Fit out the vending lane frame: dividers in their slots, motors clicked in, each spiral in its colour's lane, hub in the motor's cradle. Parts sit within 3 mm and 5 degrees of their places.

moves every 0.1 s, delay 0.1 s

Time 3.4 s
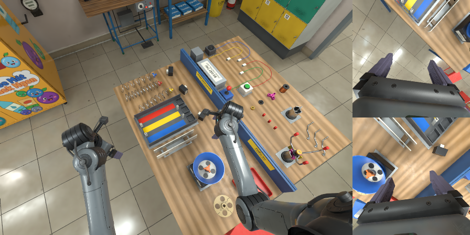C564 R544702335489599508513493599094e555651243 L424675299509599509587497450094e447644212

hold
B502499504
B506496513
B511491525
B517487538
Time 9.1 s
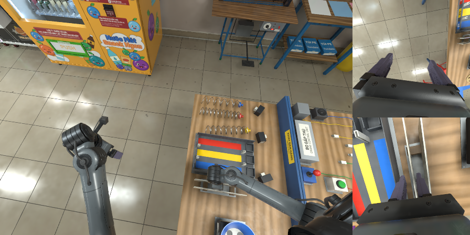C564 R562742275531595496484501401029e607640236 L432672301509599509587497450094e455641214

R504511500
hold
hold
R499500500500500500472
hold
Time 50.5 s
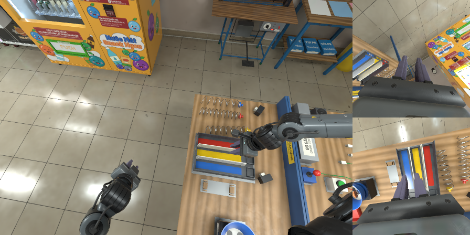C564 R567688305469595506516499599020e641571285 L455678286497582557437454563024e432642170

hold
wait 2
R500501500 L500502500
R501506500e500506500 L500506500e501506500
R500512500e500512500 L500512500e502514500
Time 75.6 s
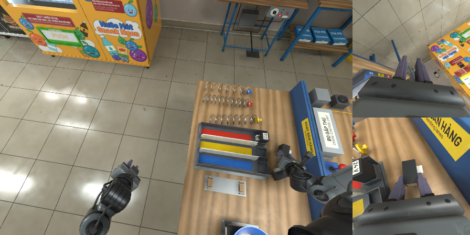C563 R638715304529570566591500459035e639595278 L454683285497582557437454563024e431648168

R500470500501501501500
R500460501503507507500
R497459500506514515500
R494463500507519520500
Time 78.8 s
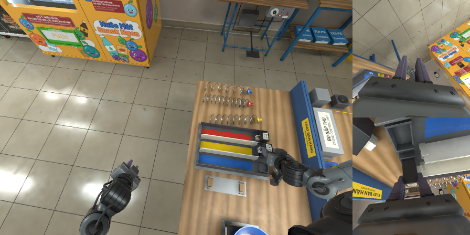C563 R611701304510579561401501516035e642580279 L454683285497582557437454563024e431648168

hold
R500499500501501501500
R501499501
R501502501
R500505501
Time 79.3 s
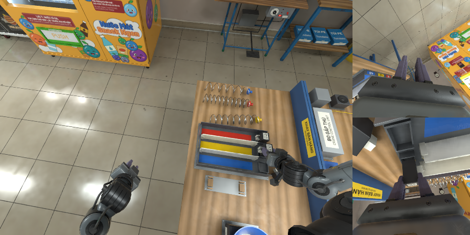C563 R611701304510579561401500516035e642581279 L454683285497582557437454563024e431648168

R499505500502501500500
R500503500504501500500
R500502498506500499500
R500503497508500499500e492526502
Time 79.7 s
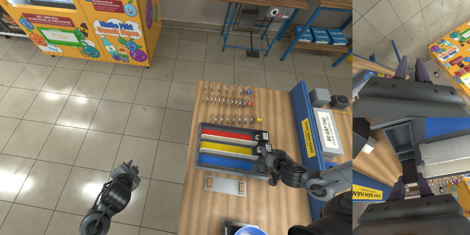C563 R611702305511577563401499517035e641584279 L454683285497582557437454563024e431648168

R501503498506500499500
R501503499
R502504500
R500505500
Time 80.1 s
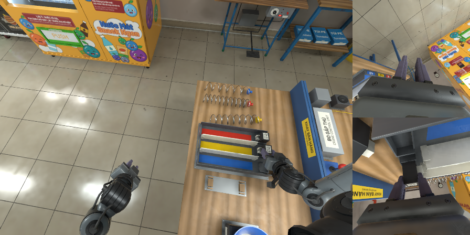C563 R611704304512571569401500517035e639592279 L454683285497582557437454563024e431648168

hold
R500501500
hold
hold
R500504500
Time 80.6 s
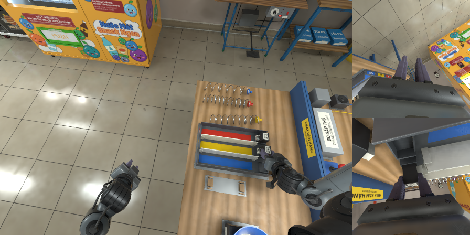C563 R611705304512572569401500517035e639593279 L454683285497582557437454563024e431648168

R500508500
R499509500
R500507500
R500509500
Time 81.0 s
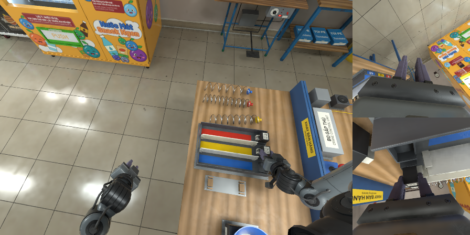C563 R611707304512571569401500517035e638595279 L454683285497582557437454563024e431648168

R500511500
R500511500
hold
hold
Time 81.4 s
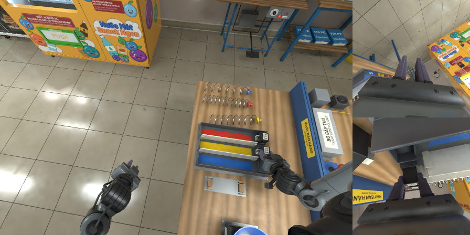C563 R611708303512571570401500517035e637596279 L455684285497582557437454563024e431648168

R500507500
R500503500
R500500500
R500498500
hold
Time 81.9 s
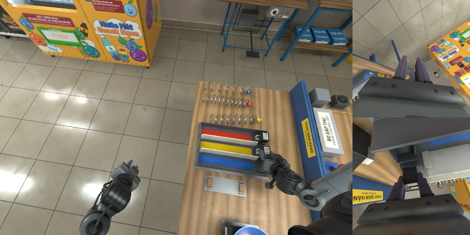C563 R611708304512571569401500517035e638596279 L454683285497582557437454563024e431648168

hold
hold
R500499500499500501510
R500500500499500501509
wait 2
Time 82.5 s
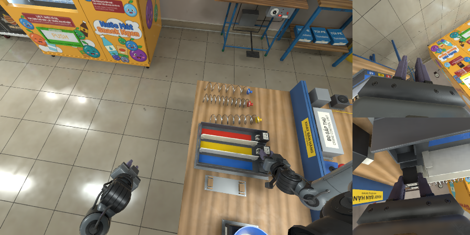C563 R611708304512571569401500517035e638596279 L454683285497582557437454563024e431648168

hold
hold
hold
hold
R500491498
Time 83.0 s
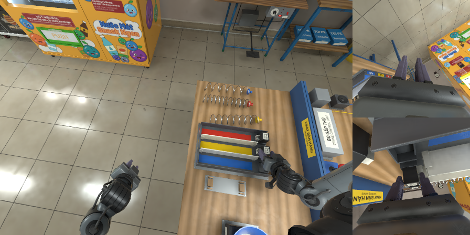C563 R611708304511572569401499517044e638595279 L454683285497582557437454563024e431648168

R500481496
R500479496
R499483497
R499491498
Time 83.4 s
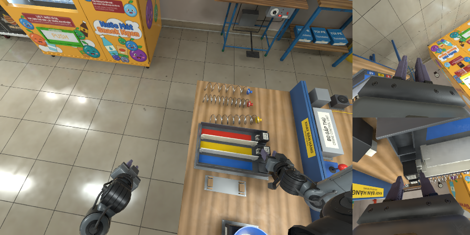C563 R611701302511572569401499517044e640590279 L454683285497582557437454563024e431648168

hold
hold
R500500500 L500499500
R500495500e499495501 L500495500e501495500
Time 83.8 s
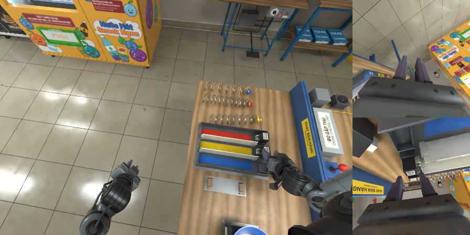C563 R611699302511572569401499517044e640589279 L454683285497582557437454563024e431648168

R500487500e499487501 L500487500e500487500
R500480501e500480500 L500480500e501481501
R500477500e501478499 L500477500e502480501
R500478500e501478500 L500478500e502481501
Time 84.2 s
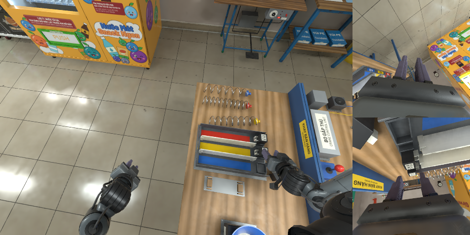C563 R611694303511572569401499517044e640585280 L454678286497582557437454563024e432645169

R501482500e499482500 L500482500e499480500
R500490500e499489500 L500490500e497484500
L500497500e497492500
hold
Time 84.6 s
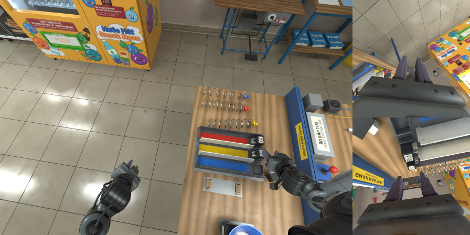C563 R611695301510572569401499515044e640585278 L454679281496582557436454562024e433644164

hold
hold
R500499500499499499514 L500500500
R501497497496493494500
R503494494492487489500
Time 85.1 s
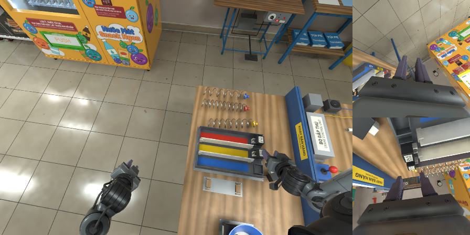C563 R611695301510572569401500515044e640585278 L454679281496582557436454562024e433644164

R507496491488481485500
R510499489486476483500
R513502487485474484500
R514504486485473485500
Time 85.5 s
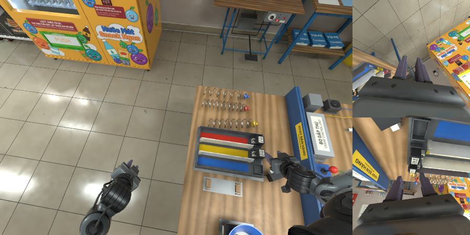C563 R613694297509580559403521486045e643574278 L454679281496582557436454562024e433644164

R515506486485472486500
R515508485485471487500
R516510486485471488500
R516511486486470489500
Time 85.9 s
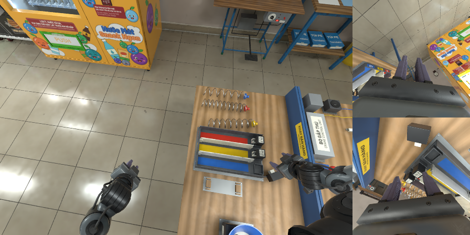C563 R620696291506590543426533442058e645563276 L454679281496582557436454562024e433644164

R516512486486469491500
R516513487486469493500
R515514488486469494500
R513515488487469495500
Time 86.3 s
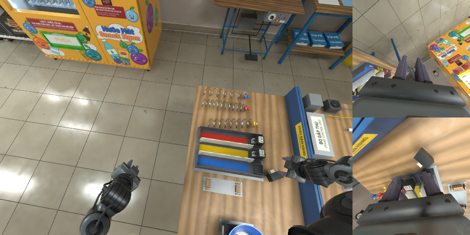C563 R627702285503597525466525409058e644561276 L454679281496582557436454562024e433644165

R512516488487468497500
R511516490488469499500
R507514494490475500500
R503512496493482500500
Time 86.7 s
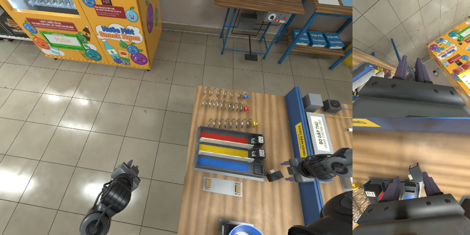C563 R633709280500600507514507401058e644564277 L454679281496582557436454562024e433644165

R500507498497491500500
hold
hold
R501500500500500500500
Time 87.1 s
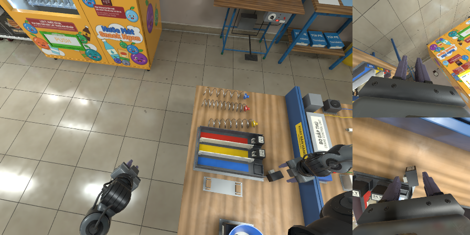C563 R633712279500600501530501405058e643567278 L454679281496582557436454562024e433644165

hold
R500501500
R500508501
R500517502499499499500
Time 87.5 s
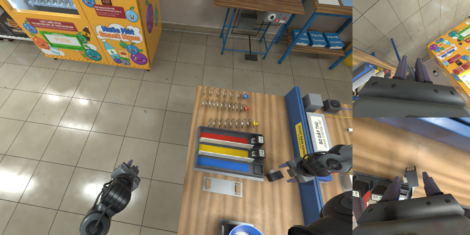C563 R634712279500600501531501405058e643567278 L454679281496582557436454562024e433644164

R499523501
R499524501
R500520500
R500515499
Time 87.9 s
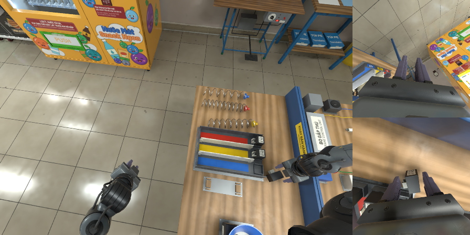C563 R633720280500600500531499405058e642576279 L454679281496582557436454562024e433644165

R500508499
R501503500
hold
R500500500500500500464
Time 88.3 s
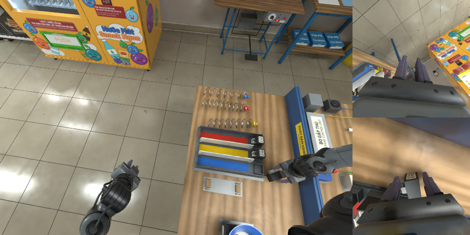C563 R634726280501600500531499405058e641580279 L454679281496582557436454562024e433644165

hold
hold
hold
hold
hold
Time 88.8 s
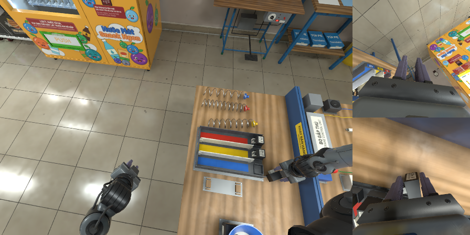C563 R634726280501600500531499405038e641580279 L454679281496582557436454562024e433644164

hold
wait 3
R500494500500506500500
R500489501500513500500
R502490502500519500500
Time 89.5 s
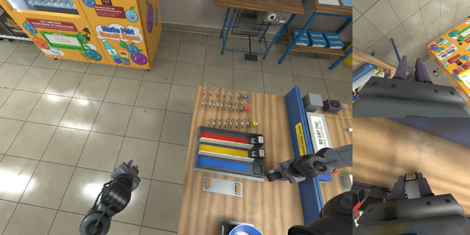C563 R633725280501600500528500404035e641579279 L454679281496582557436454562024e433644165

R502493501499523500500
R500496501499524500500
R500497502499524500500
R501497501499525500500
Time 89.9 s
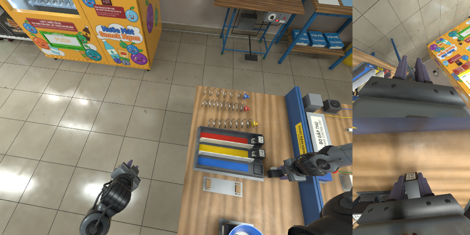C563 R634721280500600499496499400035e642576279 L454679281496582557436454562024e433644165

R502497501499525500500
R501498501499524500500
R500499502499524500500
R500499502500524499500
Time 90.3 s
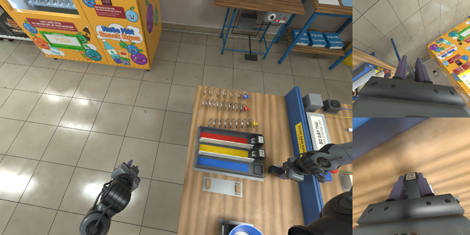C563 R634720281500600497459497409035e642575279 L454679281496582557436454562024e433644165

R501499501500524499500
R500499500499525500500
R500500501499525500500
R501500501499524499500
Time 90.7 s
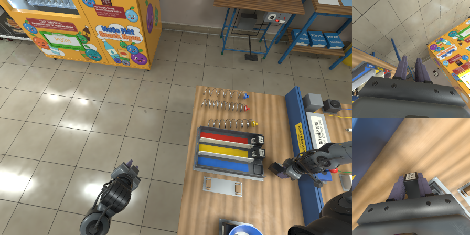C563 R634720281500600497432497427035e642575279 L454679281496582557436454562024e433644165

R500501501499524499500
R500501501499525499500
R500501501499525499500
R501502501499524499500
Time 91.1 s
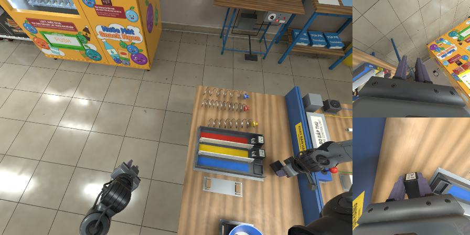C563 R635721282499600495407497462035e642576279 L454679281496582557436454562024e433644165

R501503500499524499500
R500503500499524499500
R500504501499523499500
R500507501499516499500
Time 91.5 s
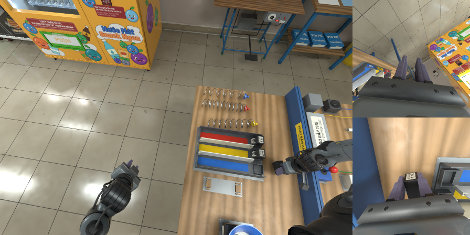C563 R635722282499600494400498494035e642577279 L454679281496582557436454562024e433644165

R500509500499508499523
R499506500500504499500
hold
R501501500500500500500
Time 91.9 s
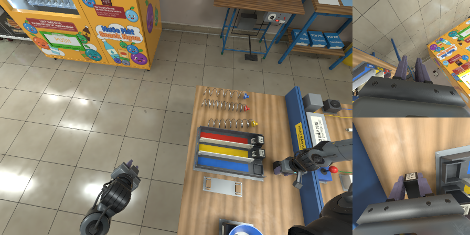C563 R635725282499600493401500515035e641580280 L454679281496582557436454562024e433644165

hold
hold
hold
hold
R500498501508500499500
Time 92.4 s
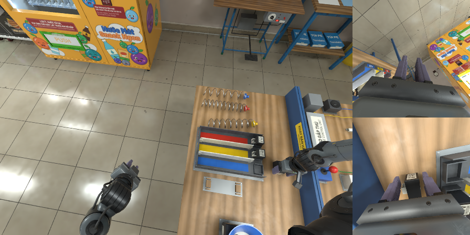C563 R635725282499600493401500515058e641580280 L454679281496582557436454562024e433644164

R500496502516500497500
R500496501522500496500
R499496503526500496500
R500498503527500496500
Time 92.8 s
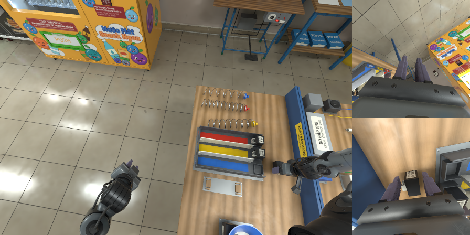C563 R635724283502599514401500515058e642579278 L454679281496582557436454562024e433644165

R501500503527500496500
R501501503527500496500
R500502503526500495500
R500503502523500496500
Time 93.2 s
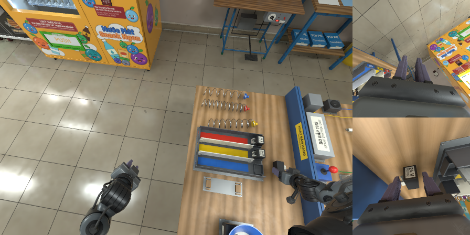C563 R635724284508586551401500515058e641592272 L454679281496582557436454562024e433644164

R500504500517500497464
R500502500510500498500
hold
hold
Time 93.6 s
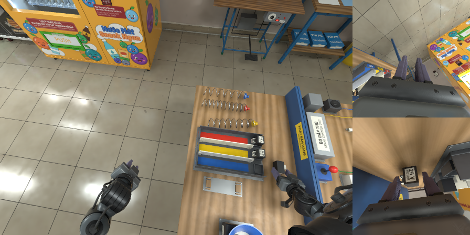C563 R635725285511570571401500516058e638608263 L454679281496582557436454562024e433644165

hold
hold
hold
hold
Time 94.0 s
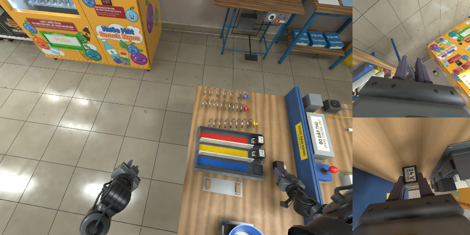C563 R635725285512569571401500516035e637608263 L454679281496582557436454562024e433644164

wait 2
R500485500
R499470500499499499500
R500463500495493494500
R498463499491485488500
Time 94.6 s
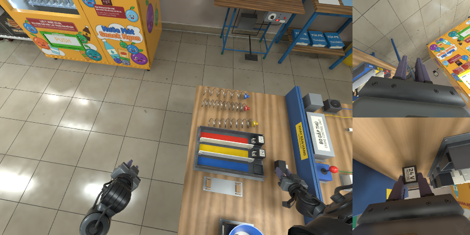C563 R635720285512570571401501516035e640603265 L454679281496582557436454562024e433644165

R495467499488479484500
R493473499488476482500
R492478499489475482500
R491481499489474482500
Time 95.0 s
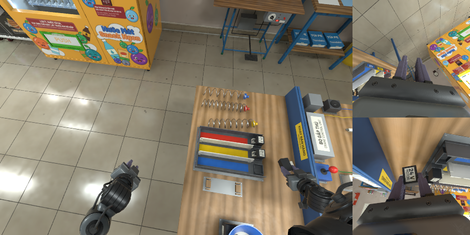C563 R633704284510578561404524485035e644584273 L454679281496582557436454562024e433644164

R489483500491473483500
R489485500492472484500
R489488499492472484500
R488490500493472484500
